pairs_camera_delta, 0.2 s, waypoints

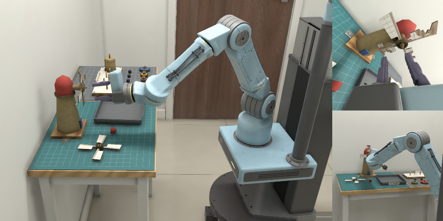R -221 -45 1211, -98 9 18, -13 -96 -25, 35. Base. Camera 693, 2 -87 -49

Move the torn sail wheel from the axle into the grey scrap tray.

position x=-8 y=-9 z=-2 rotation rx=+9.2 ry=-7.7 rz=+2.3
